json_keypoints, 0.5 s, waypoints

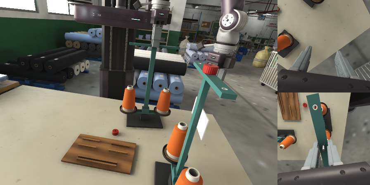R 296 145 385, 0 0 -100, -100 6 0, 22. L 435 356 269, 0 -1 -100, -40 92 -1, 60. Base. Camera 939 -12 460, -90 16 -42, 12 99 10
{"right": {"points": [295.8, 144.9, 505.2, 316.8, 144.0, 385.2, 275.3, 146.7, 385.1]}, "left": {"points": [435.4, 357.3, 389.4, 419.3, 392.8, 269.1, 451.3, 319.9, 269.6]}, "base": [0.0, 0.0, 0.000]}

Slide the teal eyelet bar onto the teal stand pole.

{"right": {"points": [295.5, 144.7, 505.5, 323.4, 143.3, 385.6, 267.9, 146.9, 385.5]}, "left": {"points": [435.3, 357.1, 389.5, 419.3, 392.6, 269.2, 451.3, 319.6, 269.8]}, "base": [0.1, -0.1, 0.000]}
